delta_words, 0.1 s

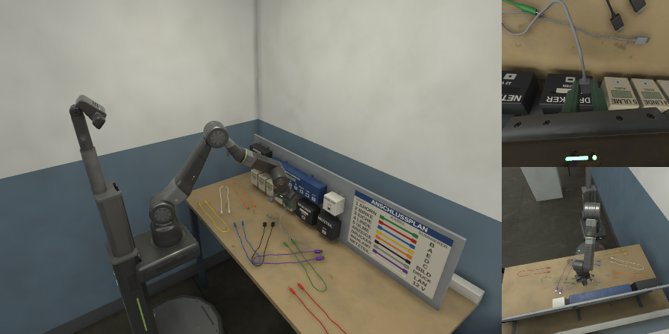R 177 903 1313, 26 92 27, -71 -1 71, 16. Base. Camera 1053, -1 45 89, 100 3 0

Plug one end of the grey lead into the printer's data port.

R right 16 down 37 near 12 cw 8 close 16
